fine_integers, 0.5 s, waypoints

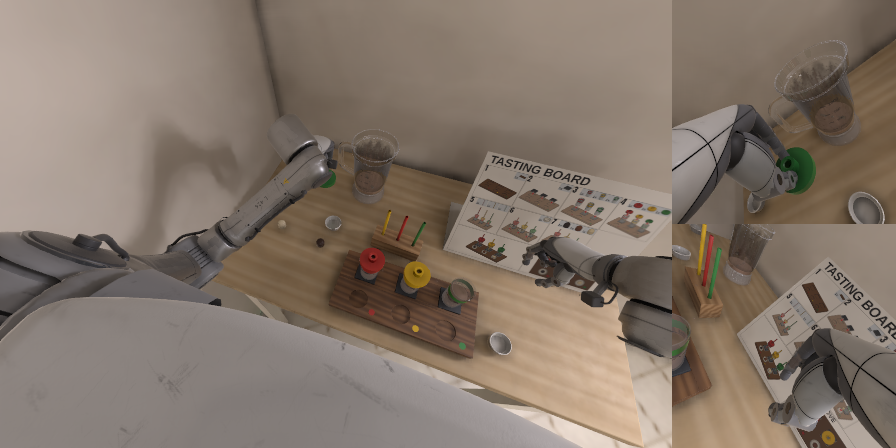R 503 -333 133, 0 0 -100, 87 50 0, 21, tips 14 25 134, 17 76 136, 7 47 80, -11 43 71. L 587 236 167, 1 0 -100, -100 0 -1, 7, tips 16 -34 133, 17 -66 135, 7 -48 68, -11 -47 60. Base. Head 21 58. Camera 119 23 727, 49 19 -85, 35 -94 0
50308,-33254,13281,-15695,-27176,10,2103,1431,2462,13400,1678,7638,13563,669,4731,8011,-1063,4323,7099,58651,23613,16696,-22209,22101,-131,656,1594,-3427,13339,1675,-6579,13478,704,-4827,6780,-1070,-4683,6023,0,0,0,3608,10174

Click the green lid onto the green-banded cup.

50314,-33272,13279,-15699,-27179,10,2074,1471,2462,13404,1666,7620,13562,661,4744,8035,-1065,4354,7098,49164,9613,20435,-19343,24738,20,0,1696,-5002,12878,1928,-4969,12931,697,-4789,6838,-1068,-4621,6058,24,-17,-1,3588,10148
